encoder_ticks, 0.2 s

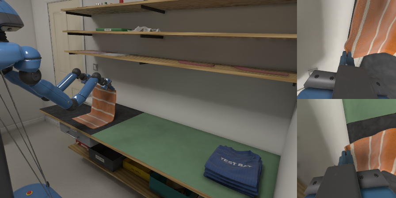R joints -8 40 89 -7 -77 97, 782 -140 309, 79 -1 -61, -61 0 -79, 3. L joints -8 40 89 -7 -76 -84, 783 141 311, 80 0 -60, -60 0 -80, 3. Torso joints 667. Base. Camera -387 -1417 758, 77 57 -30, 61 -79 4
1954,2499,3062,1967,1176,3150,3,1956,2499,3064,1971,1178,1095,3,667,0,0,2048

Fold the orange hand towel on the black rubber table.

1951,2478,3103,1966,1154,3150,0,1953,2477,3108,1969,1154,1094,2,667,14,0,2048
